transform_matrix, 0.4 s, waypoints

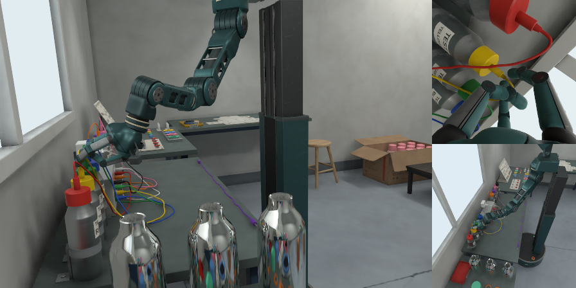R 604 385 244, 89 -1 -45, 45 0 89, 25, tips 0 29 105, 14 8 150, -15 8 150. Base. Camera 497 1277 447, -25 -95 -20, -96 26 -5
matrix: 0.010 0.452 0.892 0.604 1.000 -0.003 -0.010 0.385 -0.002 0.892 -0.452 0.244; gripper: 0.025; thumb: 0.000 0.029 0.105; index: 0.014 0.008 0.150; middle: -0.015 0.008 0.150
base: 0.000 0.000 0.000

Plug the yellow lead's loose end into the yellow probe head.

matrix: 0.010 0.456 0.890 0.603 1.000 0.000 -0.011 0.384 -0.005 0.890 -0.456 0.243; gripper: 0.028; thumb: 0.000 0.029 0.106; index: 0.016 0.009 0.152; middle: -0.017 0.010 0.152
